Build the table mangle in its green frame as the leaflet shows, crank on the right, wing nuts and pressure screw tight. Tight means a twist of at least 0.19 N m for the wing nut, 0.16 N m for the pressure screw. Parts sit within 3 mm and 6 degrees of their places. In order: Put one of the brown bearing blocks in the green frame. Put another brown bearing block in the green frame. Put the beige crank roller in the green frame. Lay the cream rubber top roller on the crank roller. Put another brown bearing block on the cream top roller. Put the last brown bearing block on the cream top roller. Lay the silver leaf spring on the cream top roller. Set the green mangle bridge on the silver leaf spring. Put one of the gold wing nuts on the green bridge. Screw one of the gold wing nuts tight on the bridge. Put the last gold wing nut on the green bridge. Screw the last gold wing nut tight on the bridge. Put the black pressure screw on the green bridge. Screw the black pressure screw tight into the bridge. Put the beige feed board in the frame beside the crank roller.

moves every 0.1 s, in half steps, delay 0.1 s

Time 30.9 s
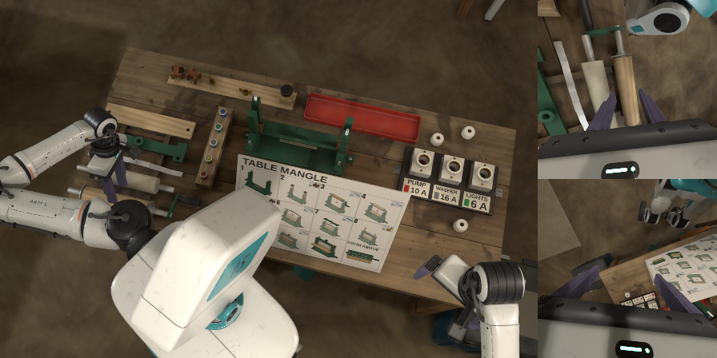C571 R586769280500600500429500570128e584730211 L391840359491593463476462410053e351752330

L500500500
hold
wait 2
L498518492
L497536483
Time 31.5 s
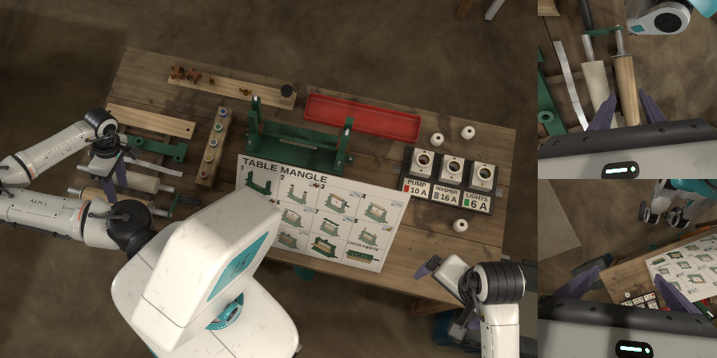C571 R586769280500600500429500570128e584730211 L391840358490593464477462410053e351751330

L498544482501500498500
L497542483e499506497
L497534486e498506496
L498526489502500501496e500506500
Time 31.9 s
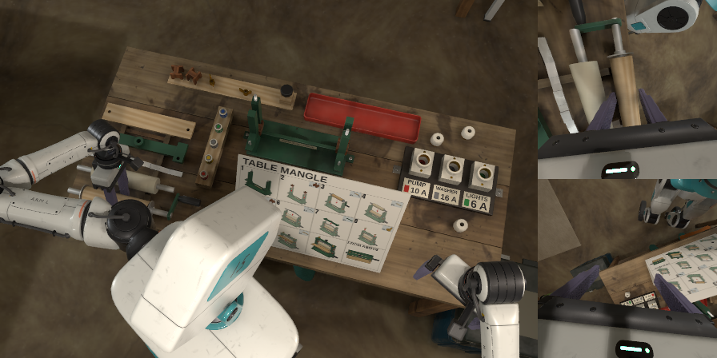C571 R586769280500600500429500570128e584730211 L391850354491593464476462410053e351752330

L499514494
L502504501
hold
hold
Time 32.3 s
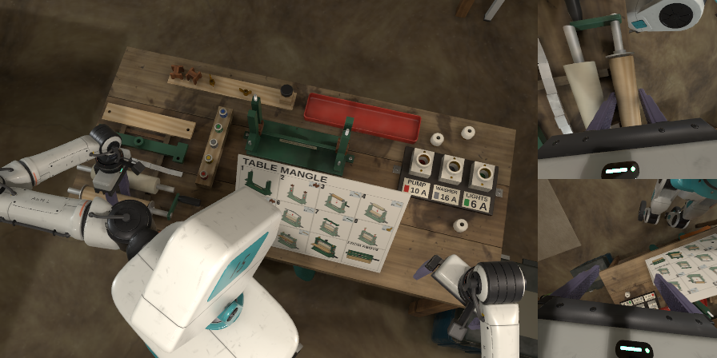C571 R586769280500600500429500570128e584730211 L391852354490593464477463410049e351752331

L500500500500498500460
L500500500500500500460
L500500500500500500490
L500500500500500500490
L500500500500500500490
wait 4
L500476500
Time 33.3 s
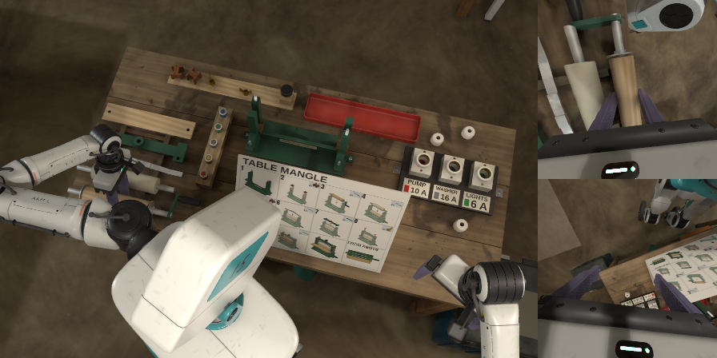C571 R586769280500600500429500570128e584730211 L391852354490593464477463410048e351752331

L502452501
L510436507
L521430519e500504500
L542436538
